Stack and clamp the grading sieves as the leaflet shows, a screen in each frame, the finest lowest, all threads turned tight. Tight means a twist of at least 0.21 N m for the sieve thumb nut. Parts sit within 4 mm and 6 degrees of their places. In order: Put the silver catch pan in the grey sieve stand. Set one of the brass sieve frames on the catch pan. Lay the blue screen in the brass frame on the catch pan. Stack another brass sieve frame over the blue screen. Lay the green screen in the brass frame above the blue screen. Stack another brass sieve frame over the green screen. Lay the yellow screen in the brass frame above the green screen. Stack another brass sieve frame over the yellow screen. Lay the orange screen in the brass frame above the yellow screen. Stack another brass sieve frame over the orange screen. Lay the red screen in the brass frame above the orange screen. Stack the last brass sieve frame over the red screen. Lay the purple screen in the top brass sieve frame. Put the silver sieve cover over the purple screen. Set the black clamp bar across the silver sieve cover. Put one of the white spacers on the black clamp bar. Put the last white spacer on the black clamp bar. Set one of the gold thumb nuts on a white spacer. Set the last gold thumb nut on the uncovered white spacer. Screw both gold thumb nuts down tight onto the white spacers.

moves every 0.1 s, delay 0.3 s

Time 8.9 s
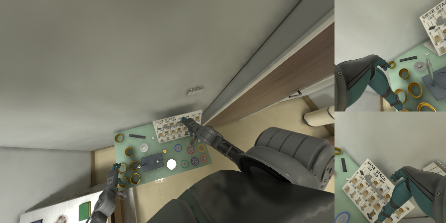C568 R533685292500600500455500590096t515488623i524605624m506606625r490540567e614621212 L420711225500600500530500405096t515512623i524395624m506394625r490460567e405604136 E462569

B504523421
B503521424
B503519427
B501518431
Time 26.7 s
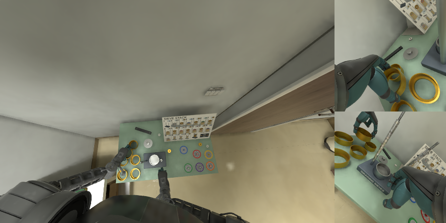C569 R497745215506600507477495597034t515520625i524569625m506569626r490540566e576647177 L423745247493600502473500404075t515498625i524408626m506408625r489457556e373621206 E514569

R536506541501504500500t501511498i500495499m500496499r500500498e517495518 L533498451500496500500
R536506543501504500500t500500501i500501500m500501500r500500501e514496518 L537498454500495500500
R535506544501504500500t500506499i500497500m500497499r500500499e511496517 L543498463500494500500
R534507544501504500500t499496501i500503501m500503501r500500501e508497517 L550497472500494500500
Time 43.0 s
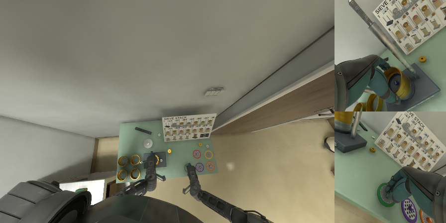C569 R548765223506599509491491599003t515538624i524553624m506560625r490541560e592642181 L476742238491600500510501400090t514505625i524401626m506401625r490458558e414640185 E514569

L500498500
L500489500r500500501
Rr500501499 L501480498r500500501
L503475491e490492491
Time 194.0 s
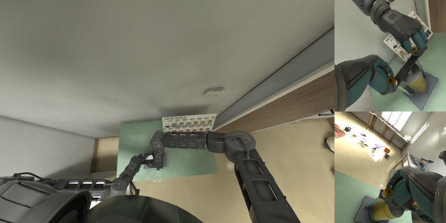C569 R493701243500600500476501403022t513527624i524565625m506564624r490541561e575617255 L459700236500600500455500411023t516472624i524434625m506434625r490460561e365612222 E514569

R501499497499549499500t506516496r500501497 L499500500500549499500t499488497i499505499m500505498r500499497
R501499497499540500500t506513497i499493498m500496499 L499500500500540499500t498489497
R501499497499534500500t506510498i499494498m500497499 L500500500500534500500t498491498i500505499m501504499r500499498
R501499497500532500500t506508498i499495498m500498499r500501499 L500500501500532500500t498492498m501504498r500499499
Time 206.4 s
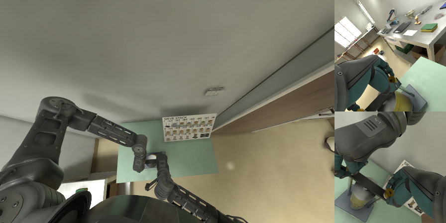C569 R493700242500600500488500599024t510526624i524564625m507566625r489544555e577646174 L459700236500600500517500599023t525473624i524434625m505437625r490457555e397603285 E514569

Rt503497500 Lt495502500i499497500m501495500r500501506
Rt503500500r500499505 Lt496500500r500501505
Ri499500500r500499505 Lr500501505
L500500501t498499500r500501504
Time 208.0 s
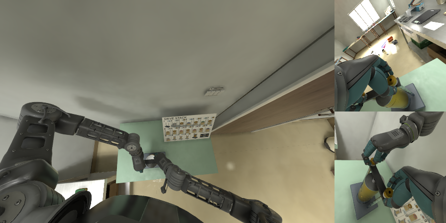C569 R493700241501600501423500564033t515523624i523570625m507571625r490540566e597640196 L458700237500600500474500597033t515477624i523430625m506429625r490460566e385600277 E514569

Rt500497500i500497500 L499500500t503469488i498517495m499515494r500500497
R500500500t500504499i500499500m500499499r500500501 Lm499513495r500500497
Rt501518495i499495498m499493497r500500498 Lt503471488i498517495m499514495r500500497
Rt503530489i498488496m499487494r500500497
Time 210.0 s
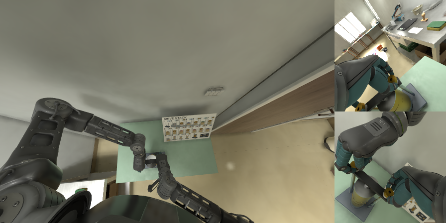C569 R492700241500600500484500599020t508530623i525563624m506566625r490543556e578646174 L459700237500600500512500599020t521470624i525433625m506436624r490457555e395602284 E514569

R500500500t501496500i500506500m500504500 L498500500500498501500t500501500i501499500m500499500
Rt504494500i499507500m500505500r500499504 L499500500500498500500t500503500i501497500m500497500
Rt506495501i499504501m500503500r500499505 Lt499504500i501495500m500495500
Ri499501501r500499506
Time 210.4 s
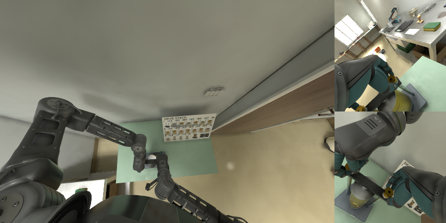C569 R493700241500600500487500599026t507527623i525567624m507568625r490542557e577646174 L459700237500600500513500599022t521471624i524432625m505436624r490457555e396602284 E514569

Rt504499501r500499505 Li500499500
R500500500500498500500r500499504 L500500500500497500500t498503500m501499500r500502504
R500500499500488500500e515498512 L499500500500480500500t496503501i499501500m501499501r500501505
R500499499500477500500m500500501 L498500500500460500500m501498501r500501505
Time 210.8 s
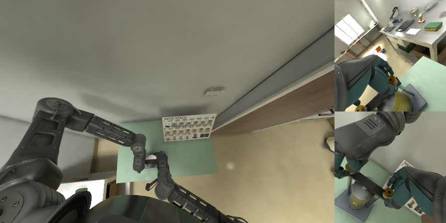C569 R492700241500600500487500599035t513522624i524571625m507571625r490540563e577646174 L459700237500600500512500599031t520475624i525428625m505431624r490457555e395602284 E514569

R500499500501471500500 L498500500500446500500t497501500r500501506
R500500499500471501500t501506500i500495500m500495500 L499500500500442500500t498500500r500501505
R501500500500481501500t501510500 L499500499500445499500r500501505
Rt500505500i500495500m500494500 L499499500500451499500
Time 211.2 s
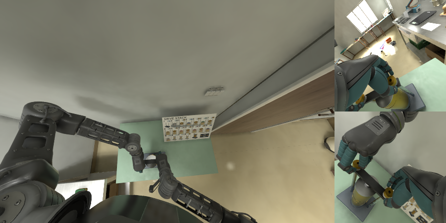C569 R492700241501600500462500592034t514522624i524571625m507571625r490540566e585645180 L458700237499600500466500594034t517478625i524429625m506429625r490459561e383600275 E514569

Rt500501500i499495500m500495500 L499499499500467499500
Rt501508498i499495499m499496499 L500499500500485499500
R500500500500507500500t502522493i498490497m499490496r500501498
R500501499500514500500t504534487i498485495m499486493r500500497
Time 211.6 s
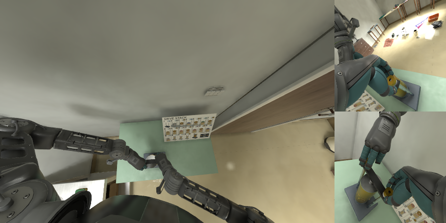C569 R493700241500600500447500585025t515526625i524566626m507567626r490540566e590643184 L458700236499600500415499553034t515478624i524429625m507429625r490460566e369597261 E514569

R499500500500520499500t504532487i498484494m499486493
R500500500499523499500t505533487i498483494m500484493r500500497e477506483
R500500501499523499500t507531487r500500497
R500500501500522500500t509530488i497485495
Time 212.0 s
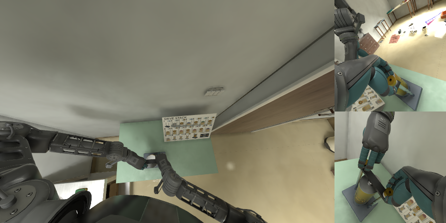C569 R492700241500600500461500592021t513530624i524565625m506566625r490540563e585645179 L458700236500600500414500550034t515478624i524429625m507429625r490460566e369596260 E514569

R501500501500515500500t511529489i496488496m498485494r500500497
Rt511524492i497491497m498487495
R502500501500500499500t506510498i499496499m499494498r500500499 L501500500
R502500500500498499500t501499500i501501500m501500500r500500502
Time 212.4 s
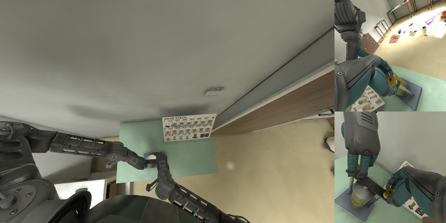C569 R492700241499600500488500599020t508530623i525562625m507566625r490540560e577646174 L458700236500600500414500551034t515478624i524429625m507429625r490460566e369597260 E514569

R501500500500498499500t501497500i501503500m501503500
Rt501495500i500505500m501504500
Rt504493500i500507500m500506500r500500502
R500500500t505495500i498507500m499503500r500500504
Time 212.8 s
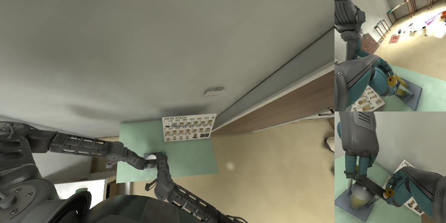C569 R492700241500600500487500599024t508528624i526565625m507568625r490540560e577646174 L458700236500600500414500551034t515478624i524429625m507429625r490460566e369597260 E514569

Rt505497501r500500504 Lt500504500i500496500m500496500
R500500500500498500500t503495501i498506501m499504500r500500503 L500500500500499500500t500505500i500495500m500495500
R500499500500497500500r500500502 L500500500500497500500
R500493500500497500500t501497500i499503500 L500492500500497500500
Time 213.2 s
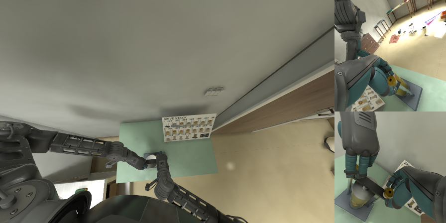C569 R492700241501600500487500599036t513522624i525572625m507572625r490540564e577646174 L458700236500600500414500551035t515478624i524428625m507428625r490460566e369597260 E514569

R500484500 L500482500
R502476501500498501500 L495474500
R504472503500496501500 L487472500
R509476506501492500500e516497510 L472475500500501500500
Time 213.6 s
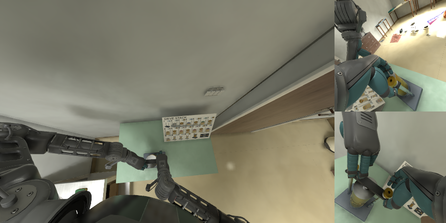C569 R492697241501600500484500599044t514518624i523576625m506576625r490540566e578646174 L458697236500600500412500548043t515482624i524424625m507424625r490460566e367595258 E514569

R513482509501489500500 L459480501
R518487511500486500500 L452484500500502500500
R520488512500483500500 L452486500
R522488514500482500500 L461489500
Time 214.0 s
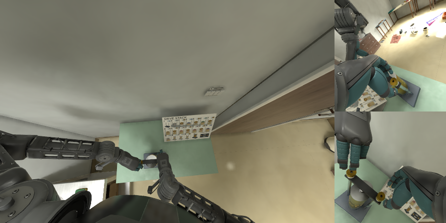C569 R496688243500600501474500597044t514518624i523576625m506576625r490540566e584645177 L448687236500600500413500549044t515482624i524424625m507424625r490460566e359582248 E514569

R522487514500482500500 L472492500500501501500e494479473
R521488513500483500500 L485496500e497490484
R519489511500484500500
R515491509500488501500
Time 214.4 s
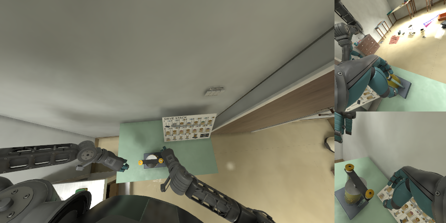C569 R504683249500600500452500588044t514518624i523576625m506576625r490540566e597639185 L432682236500600500413500550044t515482624i524424625m507424625r490460566e354568233 E514569

R511493507500492501500
R505497504500496500500 L499500500
R502499501500498500500
hold
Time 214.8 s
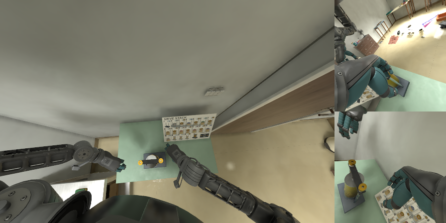C569 R511679252500600500437500578044t514518624i523576625m506576625r490540566e607633191 L431681236500600500414500550044t515482624i524424625m507424625r490460566e354568232 E514569

hold
hold
hold
hold
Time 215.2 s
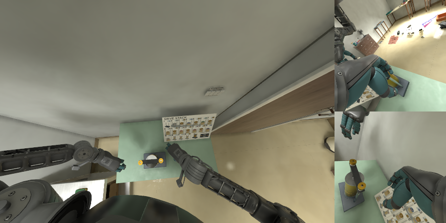C569 R511679253500600500436500577044t514518624i523576625m506576625r490540566e608632191 L431681236500600500414500550044t515482624i524424625m507424625r490460566e354568232 E514569

hold
hold
hold
hold
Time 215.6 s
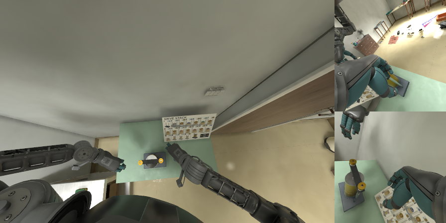C569 R511679253500600500436500577044t514518624i523576625m506576625r490540566e608632191 L431681236500600500414500550044t515482624i524424625m507424625r490460566e354568232 E514569

hold
hold
hold
hold
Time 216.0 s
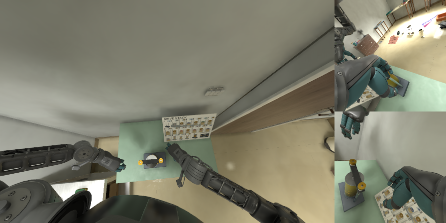C569 R511679253500600500436500577044t514518624i523576625m506576625r490540566e608632191 L431681236500600500414500550044t515482624i524424625m507424625r490460566e354568232 E514569

done
